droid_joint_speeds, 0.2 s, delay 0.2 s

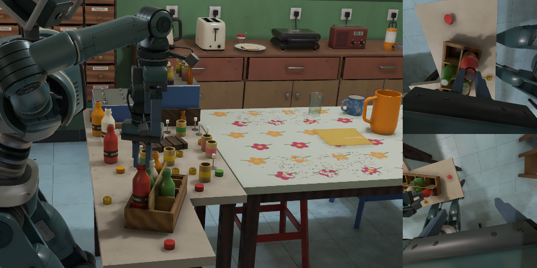R joints 10 118 16 114 -53 100 -151, 306 -371 429, 0 0 -100, 0 -100 0, 110. L joints 110 -3 -110 103 -73 66 -10, 315 -84 191, -1 0 -100, -95 32 1, 23. Torso joints 405. Base. Camera 157 -1558 838, 20 91 -35, 98 -20 5

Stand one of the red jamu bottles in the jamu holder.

[0.00, 0.00, 0.00, 0.00, 0.00, 0.00, 0.00, 0.00, -0.11, -0.05, -0.11, -0.03, -0.11, -0.09, 0.04, 1.00, 0.000, 0.000, 0.000, 0.00]
